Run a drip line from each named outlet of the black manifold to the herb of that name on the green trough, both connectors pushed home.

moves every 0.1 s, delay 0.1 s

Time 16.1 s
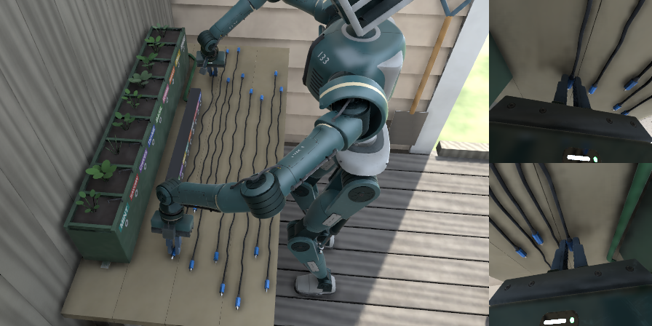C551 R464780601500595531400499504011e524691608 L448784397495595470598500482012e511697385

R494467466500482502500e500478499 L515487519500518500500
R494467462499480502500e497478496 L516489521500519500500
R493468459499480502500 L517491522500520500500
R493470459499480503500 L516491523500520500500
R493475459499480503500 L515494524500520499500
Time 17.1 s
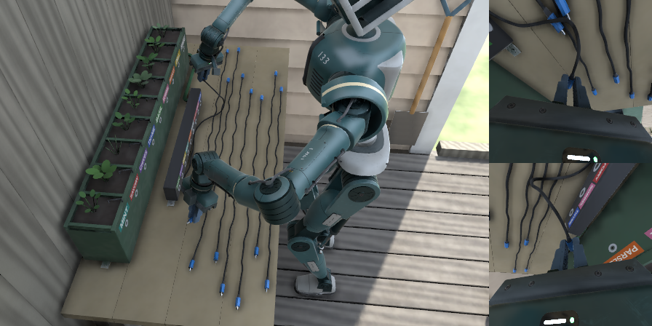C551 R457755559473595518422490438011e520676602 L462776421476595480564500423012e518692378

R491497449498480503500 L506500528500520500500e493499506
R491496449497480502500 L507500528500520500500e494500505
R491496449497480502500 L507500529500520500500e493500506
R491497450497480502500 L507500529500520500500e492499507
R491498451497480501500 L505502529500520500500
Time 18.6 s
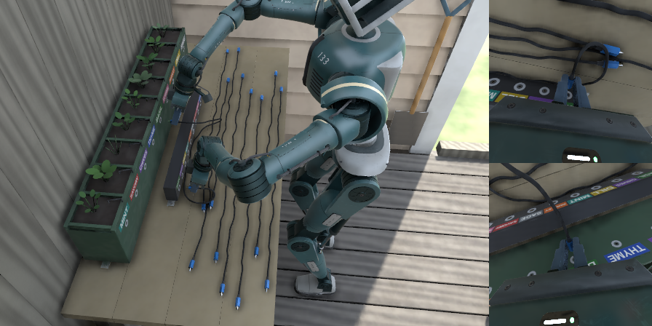C551 R439757506467593483490478403011e503686571 L458784454469595502490499400012e503695394

hold
hold
L500500500
R500500500
hold
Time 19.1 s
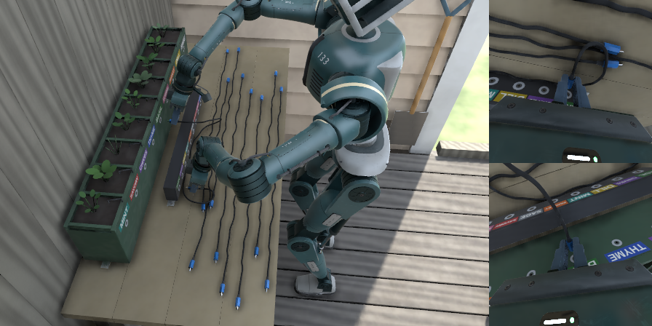C551 R438757506467593483490478403011e503686571 L457784454469595502490499400012e503695394

hold
hold
hold
hold
hold
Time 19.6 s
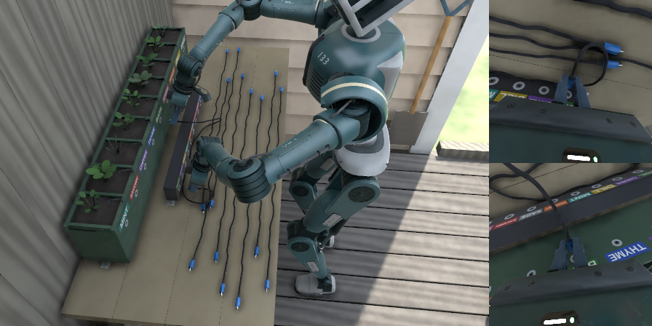C551 R438757506467593483490478403011e503686571 L457784454469595502490499400012e503695394

hold
hold
hold
hold
R497500500 L497500500
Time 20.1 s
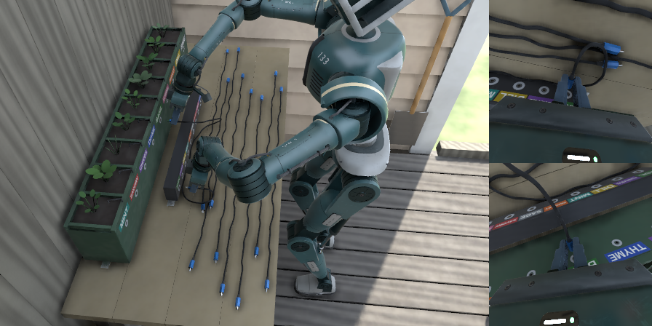C551 R438757506467593483490478403011e503686571 L457784454469595502490499400012e503695394

R493500501 L493500500500501499500
R488499502499500499500 L489500499500501498500
R485499503 L486500499500501498500
R485500503 L486500500
R487500502 L487500501
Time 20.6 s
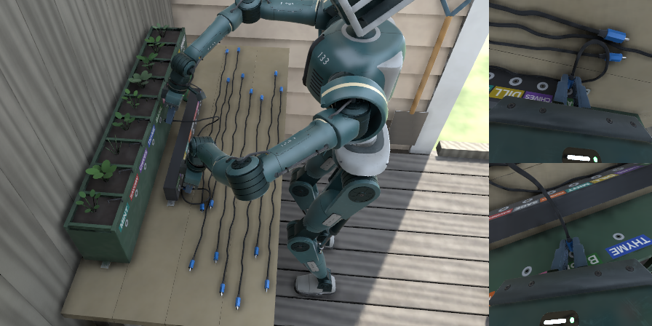C551 R433757507468593482490478403011e503688569 L452784454472596502489499401012e502695395

R486500501 L488500501
R484500502 L485500502
R484500502 L485500502
hold
R491500501 L492500501
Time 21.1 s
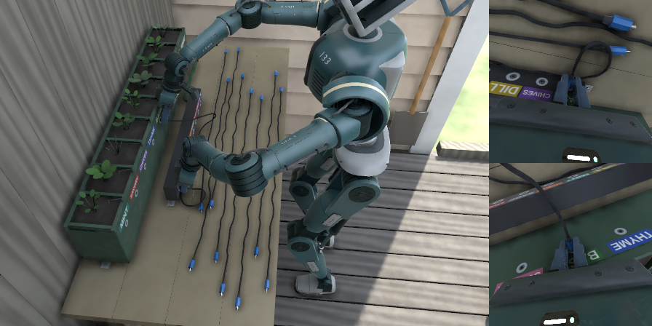C551 R430757507470594482490478403011e502690564 L450784454473596502489499401012e500695398

R494500501 L495500501
R498500500 L499500501
R501500500 L502500501
R502500500
hold
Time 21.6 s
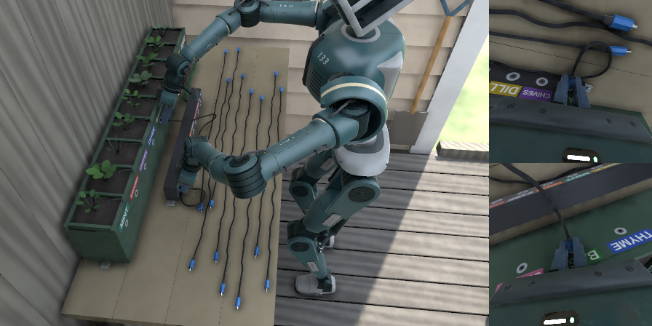C551 R430757507468593482490478403011e502689566 L450784454472596502489499401012e501695397

hold
hold
hold
hold
R502500500500500499515 L502500500500500500514
